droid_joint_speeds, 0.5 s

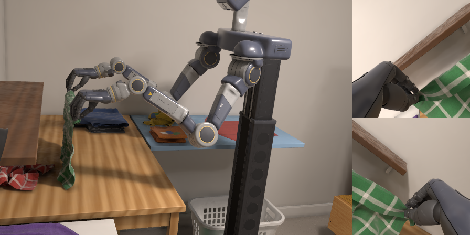R joints 2 43 -7 79 0 -53 5, 721 -170 1098, 53 1 -85, 85 2 53, 0, tips 15 41 125, 21 53 126, 2 49 126, -13 46 122, -28 49 109. L joints 25 45 -32 82 10 -53 14, 711 237 1097, 52 1 -85, -85 -2 -52, 0, tips 15 -36 125, 21 -50 125, 2 -50 125, -13 -47 122, -27 -49 109. Torso joints 653. Base. Camera 758 1594 1493, -28 -92 -27, -96 26 9

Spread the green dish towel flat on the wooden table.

[0.02, -0.25, -0.01, 0.22, -0.01, -0.11, -0.01, 1.00, 0.000, 0.000, 0.000, 0.000, 0.000, 0.000, 0.000, 0.000, 0.000, 0.000, 0.000, 0.000, 0.000, 0.000, 0.000, 0.12, -0.24, -0.08, 0.21, -0.01, -0.10, -0.03, 1.00, 0.000, 0.000, 0.000, 0.000, 0.000, 0.000, 0.000, 0.000, 0.000, 0.000, 0.000, 0.000, 0.000, 0.000, 0.000, 0.000, 0.000, 0.000, 0.000]
